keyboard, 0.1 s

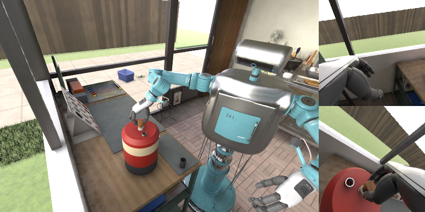R -72 509 622, 0 100 -1, -97 0 -25, 25, tips 14 27 124, 22 67 125, 3 66 124. L 323 474 256, -42 84 36, 66 0 76, 50, tips 15 -14 124, 21 -79 125, 4 -79 126. Base. Camera 832, 3 55 84, 100 -5 0

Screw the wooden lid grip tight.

R> x15 thumb 0 2 -1 index 0 -1 -1 L> x1
